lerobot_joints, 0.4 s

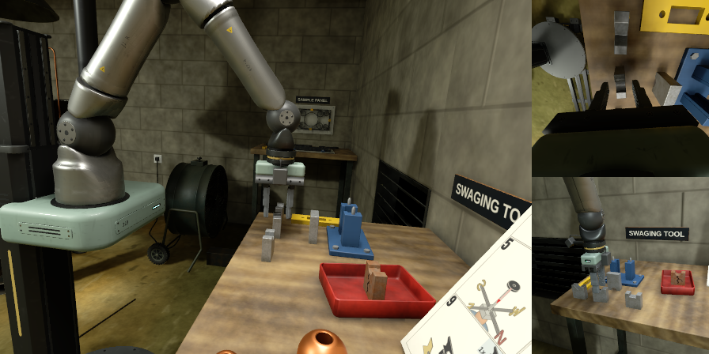R joints 6 28 16 116 -12 38 -80, 487 58 57, 0 0 -100, 99 13 0, 42. Torso joints 455. Camera 558 -614 278, -15 97 -20, 99 16 5
{"j1.pos": 6.0, "j2.pos": 28.0, "j3.pos": 16.0, "j4.pos": 116.3, "j5.pos": -12.2, "j6.pos": 37.5, "j7.pos": -79.5, "grip.pos": 38, "t1.pos": 455.0}

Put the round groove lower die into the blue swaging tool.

{"j1.pos": 5.1, "j2.pos": 31.0, "j3.pos": 14.9, "j4.pos": 116.8, "j5.pos": -13.6, "j6.pos": 34.0, "j7.pos": -78.3, "grip.pos": 38, "t1.pos": 455.0}
